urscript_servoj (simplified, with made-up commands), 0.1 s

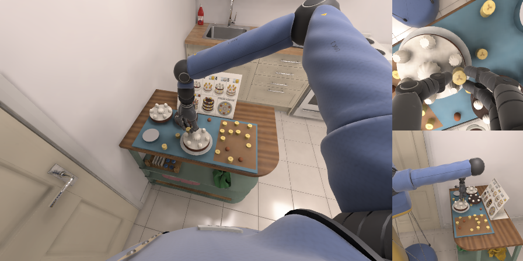R joints 98 23 -117 106 -65 1 133, 701 -49 943, 0 0 -100, 78 63 0, 19, tips 0 -21 176, 15 21 178, -15 20 177. Torso joints 824. Base. Head -8 51. Camera 133 -15 1633, 62 -8 -78, -14 -99 0
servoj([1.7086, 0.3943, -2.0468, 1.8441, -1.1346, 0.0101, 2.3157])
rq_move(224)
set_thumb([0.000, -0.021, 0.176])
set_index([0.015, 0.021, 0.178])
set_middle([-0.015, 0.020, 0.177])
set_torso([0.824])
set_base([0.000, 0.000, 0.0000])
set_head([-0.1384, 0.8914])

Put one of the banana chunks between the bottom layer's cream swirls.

servoj([1.6984, 0.3937, -2.0493, 1.8400, -1.1292, -0.0015, 2.3131])
rq_move(248)
set_thumb([0.000, -0.015, 0.174])
set_index([0.015, 0.014, 0.176])
set_middle([-0.015, 0.015, 0.176])
set_base([0.000, 0.000, -0.0002])
